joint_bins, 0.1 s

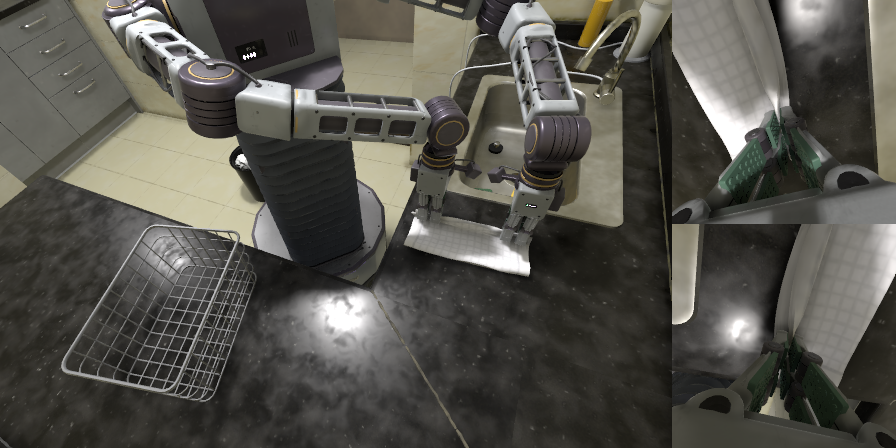R joints 86 -14 -107 61 -91 78 31, 526 209 777, 8 -8 -99, 70 -70 12, 4. L joints 68 52 -76 82 79 -77 -106, 652 338 776, 8 -8 -99, -71 70 -12, 4. Torso joints 268. Camera 951 -79 1408, -61 10 -78, 34 93 -14

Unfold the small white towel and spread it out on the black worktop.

128 126 127 126 127 129 128 1 127 128 128 128 128 129 128 0 128
